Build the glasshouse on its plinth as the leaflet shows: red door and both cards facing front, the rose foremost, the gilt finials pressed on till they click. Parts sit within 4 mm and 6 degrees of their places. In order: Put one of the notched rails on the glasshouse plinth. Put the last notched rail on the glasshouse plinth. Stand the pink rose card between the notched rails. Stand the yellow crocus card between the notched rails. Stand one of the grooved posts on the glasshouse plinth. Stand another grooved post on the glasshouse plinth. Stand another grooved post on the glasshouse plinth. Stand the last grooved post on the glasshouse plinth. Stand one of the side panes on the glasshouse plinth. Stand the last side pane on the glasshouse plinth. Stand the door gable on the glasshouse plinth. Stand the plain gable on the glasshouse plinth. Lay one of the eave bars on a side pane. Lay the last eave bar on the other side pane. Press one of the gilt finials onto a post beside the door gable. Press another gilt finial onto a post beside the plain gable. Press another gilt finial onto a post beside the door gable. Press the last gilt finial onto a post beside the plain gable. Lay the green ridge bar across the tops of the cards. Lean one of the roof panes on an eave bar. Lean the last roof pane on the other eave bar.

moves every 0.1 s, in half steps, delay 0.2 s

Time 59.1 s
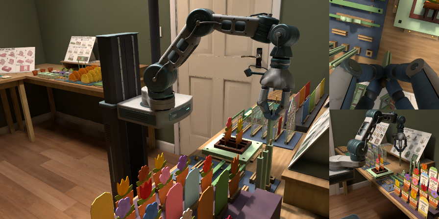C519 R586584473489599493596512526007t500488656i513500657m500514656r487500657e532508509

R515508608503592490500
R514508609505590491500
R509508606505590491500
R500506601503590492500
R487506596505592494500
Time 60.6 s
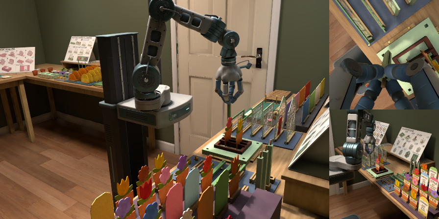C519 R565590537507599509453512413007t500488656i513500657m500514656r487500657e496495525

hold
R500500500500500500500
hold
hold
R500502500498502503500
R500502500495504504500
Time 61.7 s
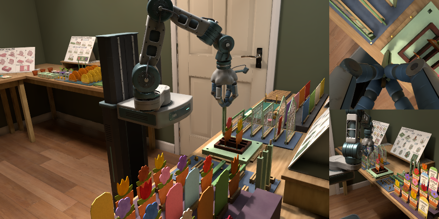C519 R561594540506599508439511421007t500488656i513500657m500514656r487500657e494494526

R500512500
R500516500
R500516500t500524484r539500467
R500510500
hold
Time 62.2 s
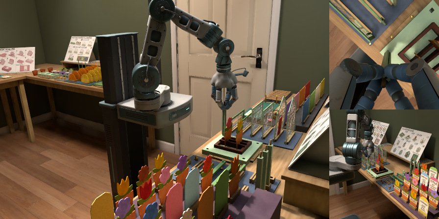C519 R561598540506599508439510421007t500488656i513500657m500514656r487500657e496495526

hold
Rt500518489i469500478m500471480r531500477
Rt500506497i489500494m500489495r512500494
Rt500499500i501500500m500501500r499500500
Rt500497500i503500500m500503500r497500500
Rt500495500i505500500m500505500r495500500
Rt500488501i512500500m500511500r488500500
Rt500489501
Rt500493500i507500500m500506500
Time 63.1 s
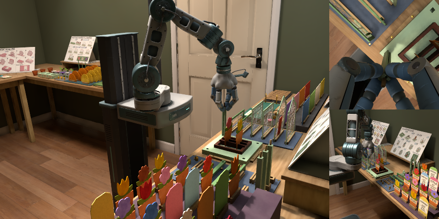C519 R561599540506599508439511421013t500485656i516500657m500517657r484500657e496495527

Rt500498500r497500500
hold
hold
hold
hold
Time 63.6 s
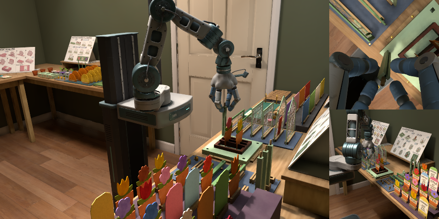C519 R561599540506599508439511421033t500474657i526500657m500526657r473500657e496495527

hold
Rm500501501
hold
hold
hold
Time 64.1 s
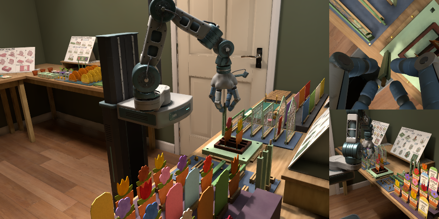C519 R561599540506599508439511421033t500473657i526500657m500526657r473500657e496495527

hold
hold
hold
hold
hold
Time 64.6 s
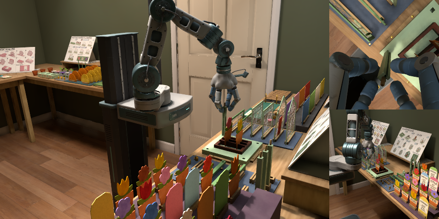C519 R561599540506599508439511421034t500473657i526500657m500527658r473500657e496495527

R500480500t500504500i496500500m500494500r505500500
R500454500
R500424497t500504500i496500500r505500500
R501408488t500502499i497500499m500496498r504500498
R509416456499500502500t500509496i486500494m500485493r514500493
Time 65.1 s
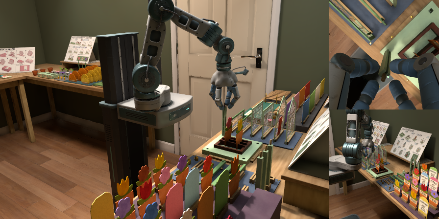C519 R561596540506599508439511421030t500475657i525500657m500524658r475500658e494494526

R513436424496500502500t500502499i496500498m500494498r505500498
R518466398493500502500t500507497i489500495m500488494r511500495
R518490388493500502500t500510495i485500491m500484491r516500491
R518506385493500502500t500497503i506500504m500508504r493500504
R519512386492500501500t500496502i502500502m500503502r498500502
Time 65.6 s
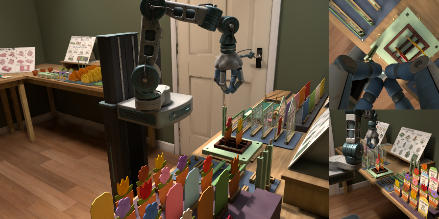C519 R562577529506600507439509421011t500482655i515500654m500513654r486500654e489493524

R519514386492500501500t500493504i509500505m500510505r491500505
R519514386492498501500e536524470
R519516383492498501500m500506502e537526465
R516516384492500501500
R519514386492500501500m500501500
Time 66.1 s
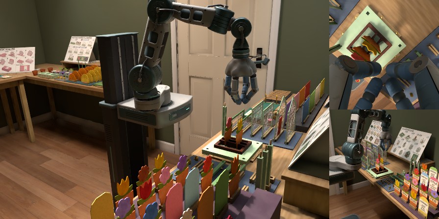C519 R567579496504600501440503420018t500480657i518500657m500518657r482500657e498496517

R523514389492500501500r499500500
R519514386491500498500
R519514386491500498500
R520514389492500501500
R519514396492500501500
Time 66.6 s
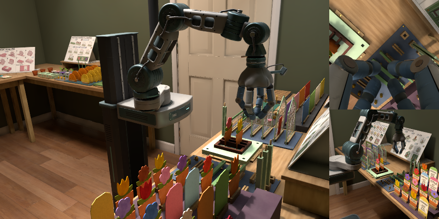C519 R571582466503600495440498420021t500480657i520500657m500520657r480500658e509503506

R517512419
R510508445494500501500
R506504472
hold
hold
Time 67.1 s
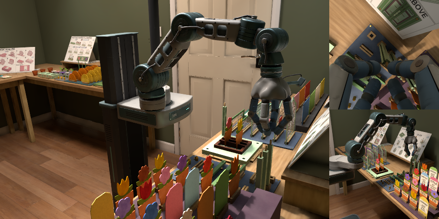C519 R575585442502600491440494420021t500480657i520500657m500520657r480500658e520511495

hold
R503514500497500510500
R506532499495502519500
R509548502494502521500
R503552502495500514500
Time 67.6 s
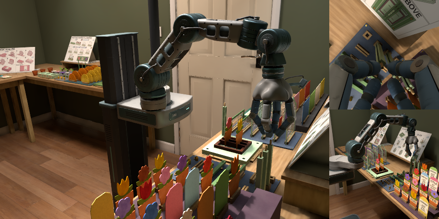C519 R575586441500599489440491421021t500480657i520500657m500520657r480500658e522512495

R497544500497500508500
R497532500
R502516501
hold
hold
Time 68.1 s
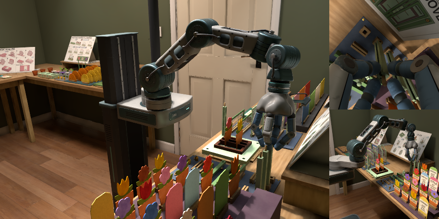C519 R576597441489598486441483421021t500480657i520500657m500520657r480500658e531516495

hold
Rt500505500i495500500m500495500r505500500
R500500500
Rt500505500i495500500m500495500r505500500
Rt500505500i495500500m500495500r505500500
Rt500501500i495500500m500497500r505500500
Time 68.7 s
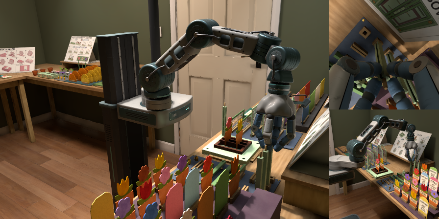C519 R576598441489598486441483421017t500482657i519500658m500519658r481500658e531516495

Rt500501499i499500499m500498499r502500499
Rt500511494i483500490m500482490r517500490
Rt500522487i469500478m500468478r532500478
Rt500528481i460500468m500459467r540500467
R500500500m500460468r539500468
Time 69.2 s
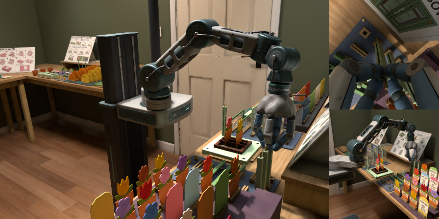C519 R576598441489598486441483421010t500486657i514500657m500515658r486500658e531516495

Rt500526482
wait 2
R498480499
R500458503500498500500
R504440521500488500500
R509436547500472500500
R516454578502454501500e470468545
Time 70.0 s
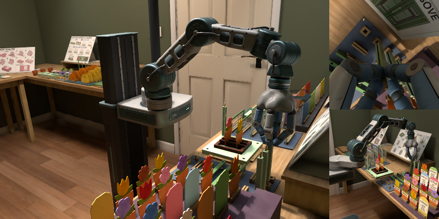C519 R576594441490599486441483421007t500488656i513500657m500514657r487500657e531515496

R519478600502442501500e462470549
R521498610502436501500
R523506611503434500500
R523510611504434501500
R520510609504434501500
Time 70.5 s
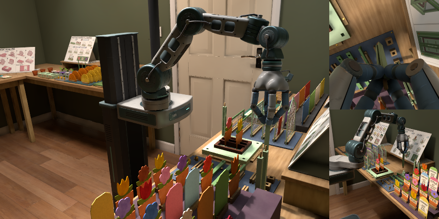C519 R581585464497599483484483403007t500488656i513500657m500514657r487500657e523506508

R521508610504434501500
R520508609504434501500
R520510609503434500500
R521510607503436500500
R521512604503438500500
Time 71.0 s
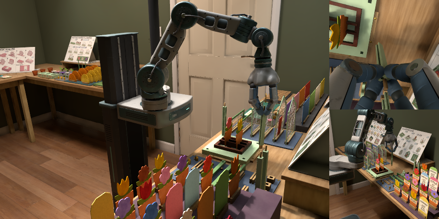C519 R587587493505599486542485410007t500488656i513500657m500514657r487500657e518501517

R520516596503442500500t500525483m500461467
R513522568502460501500
R506524538502478501500
R503516512
hold
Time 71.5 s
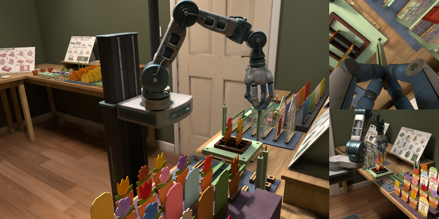C519 R592592516510599491578486439007t500487656i513500657m500513657r487500657e518500524

hold
R501502498
R502506501500500500500
R502506501
R502506501
R500506500
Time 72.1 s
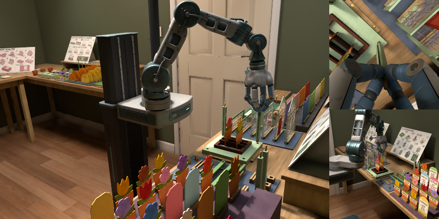C519 R592594516510599492579487440007t500487656i513500657m500513657r487500657e519500524

R500508500
R500510500
R500514500
R500516500
R500516500
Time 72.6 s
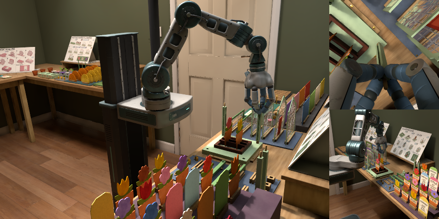C519 R592595517510599492579487441007t500487656i513500657m500513657r487500657e520501524

R500510500
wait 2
R500500500t500519489i469500478m500469478r531500478
Rt500507497i489500494m500488494r511500494
Rt500499500i501500500m500501500r499500500
Rt500497500i503500500m500503500r497500500
Rt500495499i505500499m500505499r495500499
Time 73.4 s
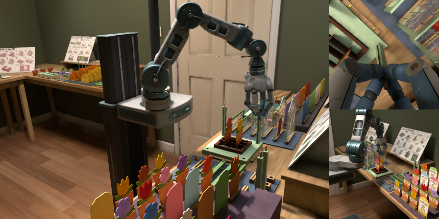C519 R592599517510599492579487441007t500487656i513500657m500514657r487500657e521501524

Rt500488500i512500500m500512500r488500500
Rr489500500
Rt500493501i507500501m500507501r493500501
Rm500502500
hold
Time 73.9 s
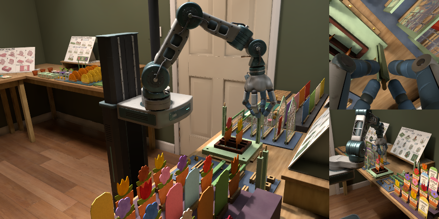C519 R592599517510599492579487441030t500476657i524500657m500524657r476500657e521501524

hold
hold
hold
hold
R500480500t500505500i495500500m500495500r506500500
R498454499
